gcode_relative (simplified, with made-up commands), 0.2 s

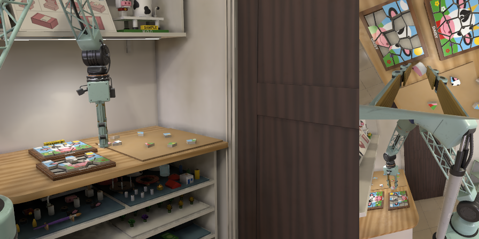R 628 451 79, 3 1 -100, 49 87 3, 55. Base. Camera -63 -883 425, 62 76 -18, 77 -64 -3

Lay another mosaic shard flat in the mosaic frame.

G91 G1 X-52.0 Y-19.7 Z-0.3 A0.1 B-0.1 C-6.2 S45.2
